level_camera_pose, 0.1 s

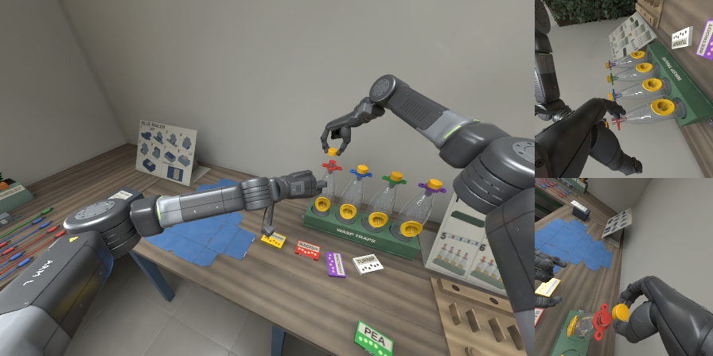R 224 306 575, 0 100 0, -75 0 66, 24, tips 15 27 124, 24 65 125, 6 65 125, -10 43 56, -22 42 51. L 117 380 474, 21 48 86, -98 14 16, 86, tips 15 4 125, 23 -97 126, 6 -97 125, -10 -40 66, -22 -39 60. Base. Head 0 36. Camera 647, 0 59 80, 100 0 0
R556576394500600500425500566024t500500500i500500500m500500500r500500500l500500500 L529595368521548586402514516086t500500500i500500500m500500500r500500500l500500500 B500500500 E500500

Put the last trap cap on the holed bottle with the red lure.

R556576394500600500425500566009t500509498i499495499m500495498 L542600373530542586405506530086t500499500i500499500 E501500
